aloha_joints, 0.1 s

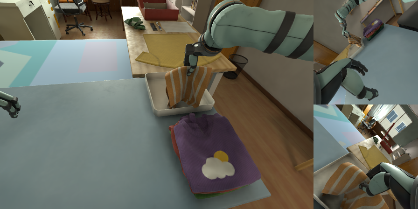R joints 118 76 -86 102 102 -79 79, 630 -224 937, -3 0 -100, 100 0 -3, 0, tips 13 34 103, 17 45 105, 3 44 104. L joints 75 92 -41 102 150 -86 -20, 520 289 922, 0 0 -100, -26 97 0, 50, tips 12 -8 104, 18 -71 105, 4 -70 106. Torso joints 107. Base. Head -12 28. Camera 253 -19 1202, 66 -18 -73, -20 -98 7
[1.304, 1.597, -0.718, 1.778, 2.616, -1.506, -0.349, 0.62, 0.012, -0.008, 0.104, 0.018, -0.071, 0.105, 0.004, -0.070, 0.106, 2.063, 1.332, -1.508, 1.779, 1.776, -1.374, 1.375, 0.00, 0.013, 0.034, 0.103, 0.017, 0.045, 0.105, 0.003, 0.044, 0.104, 0.107, 0.000, 0.000, 0.000, -0.210, 0.490]

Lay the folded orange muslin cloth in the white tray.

[1.303, 1.598, -0.717, 1.778, 2.616, -1.506, -0.349, 0.62, 0.013, -0.008, 0.105, 0.018, -0.071, 0.105, 0.004, -0.070, 0.106, 2.039, 1.281, -1.509, 1.692, 1.779, -1.361, 1.327, 0.00, 0.017, 0.058, 0.091, 0.016, 0.028, 0.096, 0.004, 0.037, 0.100, 0.107, 0.000, 0.000, 0.000, -0.210, 0.490]
